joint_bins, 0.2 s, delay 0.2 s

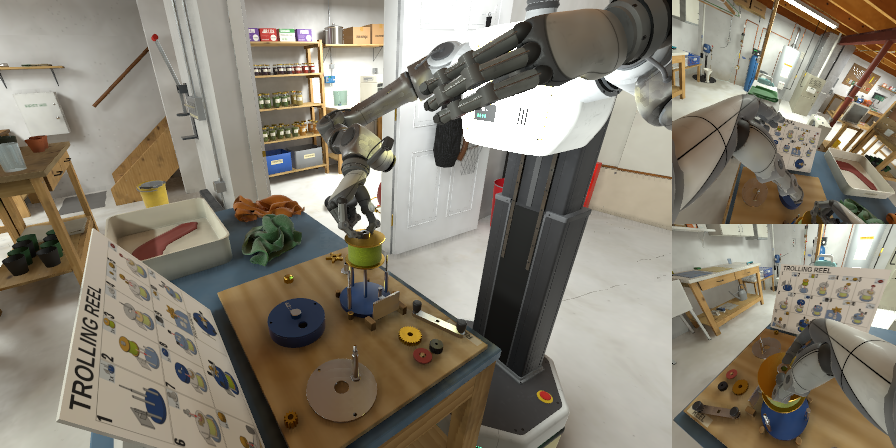R joints 49 43 -72 123 23 -51 97, 543 44 186, -13 56 -82, 97 24 2, 6, tips 17 35 122, 18 66 123, 7 49 67, -11 47 60. L joints 20 54 20 126 -110 72 -108, 538 256 468, 34 -78 -52, -94 -34 -11, 104, tips 9 10 133, 25 -112 135, 6 -113 135, -11 -113 131. Torso joints 804. Base. Camera 852 558 498, -39 -82 -43, -89 44 -4

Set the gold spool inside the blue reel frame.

127 127 128 128 127 128 128 0 128 128 128 128 128 128 128 128 128 128 128 128 128 128 128 128 128 128 128 255 128 128 128 128 128 128 128 128 128 128 128 128 128 128 128 128
